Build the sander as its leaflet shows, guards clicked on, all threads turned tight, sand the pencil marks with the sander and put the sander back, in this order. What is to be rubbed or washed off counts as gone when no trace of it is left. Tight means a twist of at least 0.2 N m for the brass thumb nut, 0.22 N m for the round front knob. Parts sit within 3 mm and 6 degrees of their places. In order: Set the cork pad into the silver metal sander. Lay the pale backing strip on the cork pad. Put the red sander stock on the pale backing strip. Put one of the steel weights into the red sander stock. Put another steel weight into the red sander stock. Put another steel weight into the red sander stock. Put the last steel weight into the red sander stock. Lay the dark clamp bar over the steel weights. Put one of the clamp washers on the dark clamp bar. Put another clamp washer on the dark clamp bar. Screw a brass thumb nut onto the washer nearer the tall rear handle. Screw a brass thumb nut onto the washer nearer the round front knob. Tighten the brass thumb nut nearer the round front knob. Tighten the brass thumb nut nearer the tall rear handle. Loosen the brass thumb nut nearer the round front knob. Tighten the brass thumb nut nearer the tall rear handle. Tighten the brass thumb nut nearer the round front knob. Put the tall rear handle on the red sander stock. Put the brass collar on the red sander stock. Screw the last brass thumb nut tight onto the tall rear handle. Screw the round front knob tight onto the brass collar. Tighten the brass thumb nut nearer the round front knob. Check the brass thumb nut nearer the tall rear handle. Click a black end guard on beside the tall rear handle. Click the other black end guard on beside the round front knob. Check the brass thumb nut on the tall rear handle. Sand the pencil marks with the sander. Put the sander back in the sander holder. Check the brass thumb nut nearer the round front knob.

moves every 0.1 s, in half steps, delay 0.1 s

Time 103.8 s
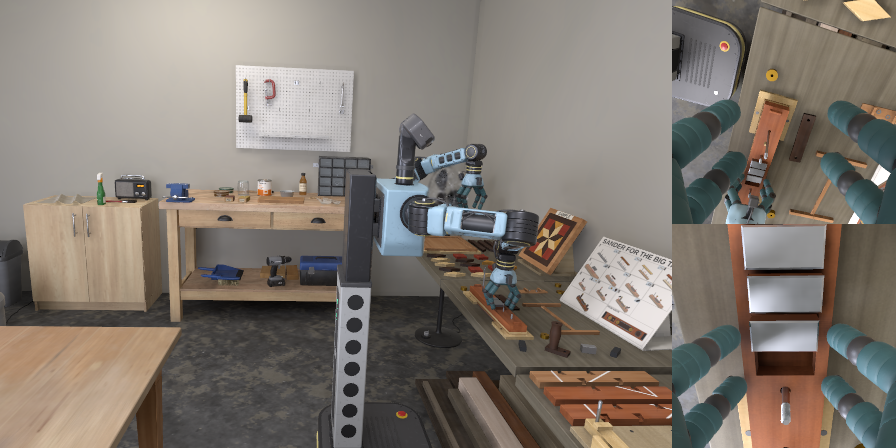C512 R654650644500600500600500507052t519466631i519534631m481534631r481466631e634567575 L643577729500600500594500535051t519533631i519466631m481467631r481533631e591547780

R498456499
R501440496
R510426483500502500500
R537428452500506500500
R566438416500510500500
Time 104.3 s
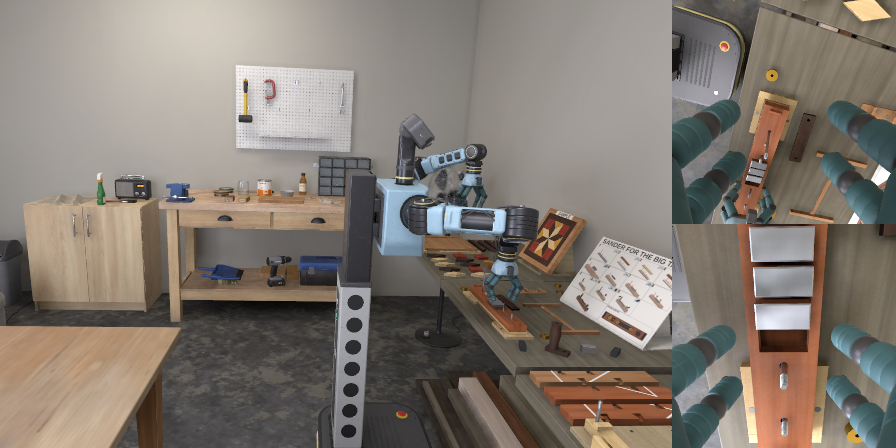C512 R655640642500600501600500506056t519464631i519536631m481536631r481464631e632562571 L643577729500600500594500535051t519533631i519466631m481467631r481533631e591547780

R589458385500514500500
R601472368500516500500
R607484358498518500500e468498454
R607490356498518499500
R608494354498518499500
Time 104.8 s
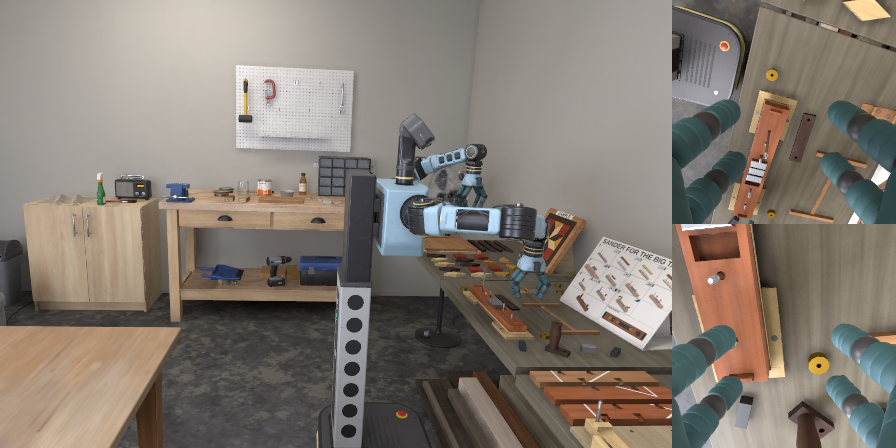C512 R673632620499600501600501496056t519464631i519536631m481536631r481464631e625561560 L643577729500600500594500535051t519533631i519466631m481467631r481533631e591547780

R606494354498516499500
R605498350498516499500
R602504353498516499500
R588530371498514499500
R571556396497512497500
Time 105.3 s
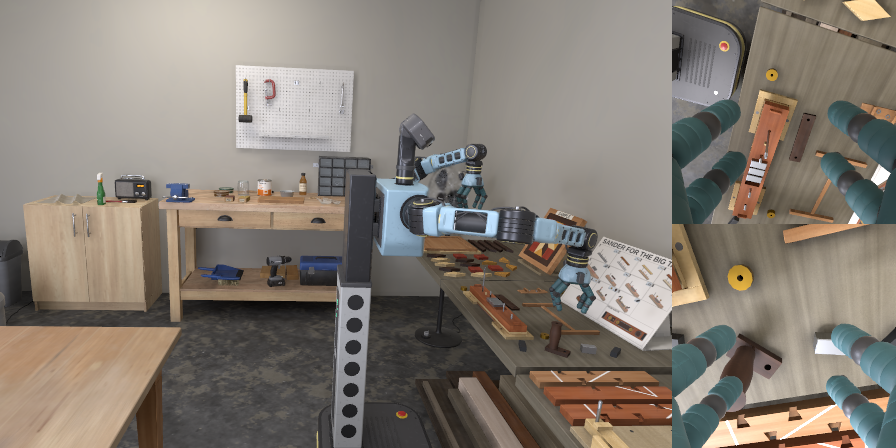C512 R694632591499600501599501485056t519464631i519536631m481536631r481464631e626564561 L643577729500600500594500535051t519533631i519466631m481467631r481533631e591547780

R545568433497508497500
R524564463
R508544484
hold
hold
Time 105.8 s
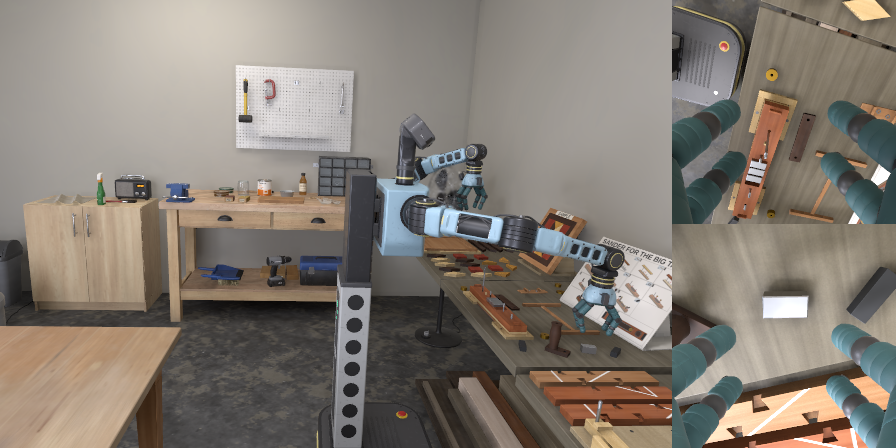C512 R702643580500600501598500481056t519464631i519536631m481536631r481464631e628570565 L643577728500600500594500535051t519533631i519466631m481467631r481533631e591547780

R498502500
hold
hold
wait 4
R497524503
R497546505
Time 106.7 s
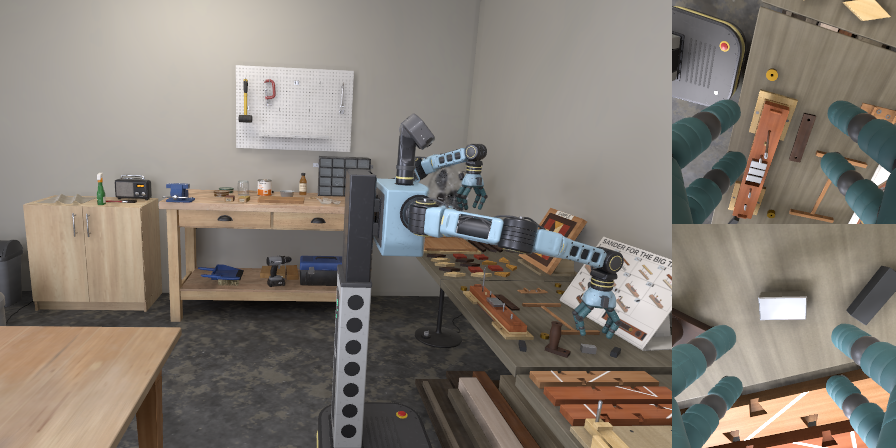C512 R702644580500600500598500481056t519464631i519536631m481536631r481464631e629570565 L643577729500600500594500535051t519533631i519466631m481467631r481533631e591547780

R497562505500498500500
R499564502
R498558500
R498550500
R496534501
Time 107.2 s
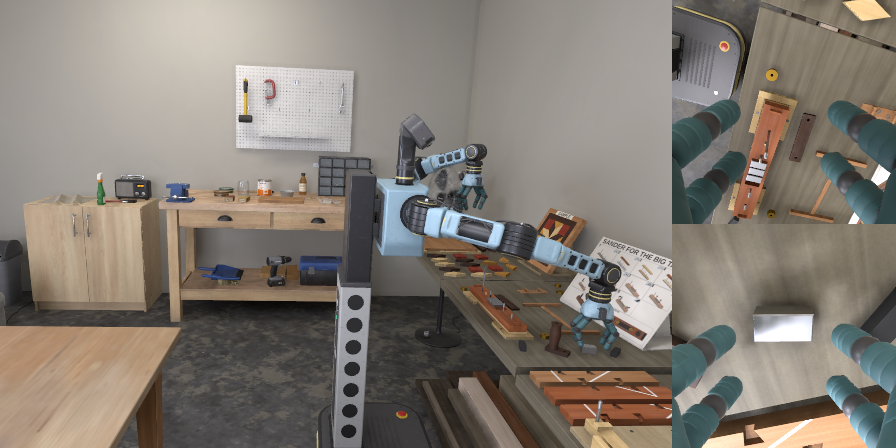C512 R702655580500600500598500482056t519464631i519536631m481536631r481464631e630576568 L643577729500600500594500535051t519533631i519466631m481467631r481533631e591547780

hold
hold
R498500500
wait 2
Rt500512500i500488500m500488500r500512500
hold
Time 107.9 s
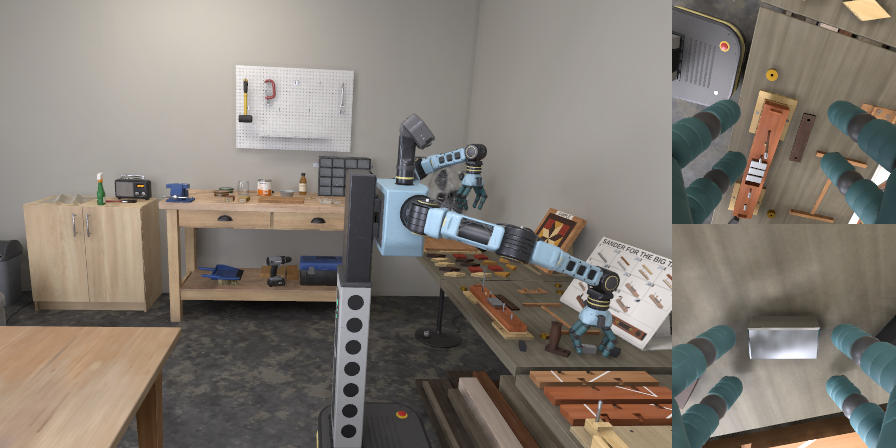C512 R702659580500600500598500482055t519464631i519536631m481536631r481464631e630578569 L643577729500600500594500535051t519533631i519466631m481467631r481533631e591547780

Rt500512500i500488500m500488500r500512500
Rt500508500i500491500m500492500r500508500
Rt500503499i500493498m500495498r500505498
Rt500509497i500484495m500487496r500512496
Rt500515494i500475490m500480491r500520491
